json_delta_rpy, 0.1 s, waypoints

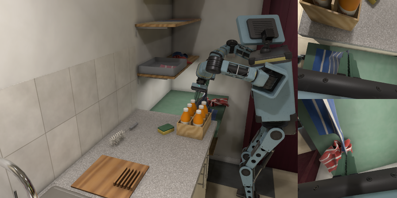R 461 -170 1020, 12 -18 -98, 99 3 11, 2. L 463 215 1022, 11 50 -86, 99 -5 10, 2. Base. Camera 99 1811 1659, 39 -85 -36, -91 -41 -2

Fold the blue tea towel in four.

{"right": {"position": {"x": 39.3, "y": 0.6, "z": -35.3}, "rotation": {"roll": 0.4, "pitch": -4.2, "yaw": 0.7}, "grip": 0.04}, "left": {"position": {"x": 39.3, "y": 0.4, "z": -35.1}, "rotation": {"roll": -0.1, "pitch": 0.3, "yaw": 0.1}, "grip": 0.00}, "base": {"forward": 0.8, "left": 0.0, "turn_left": 0.0}}
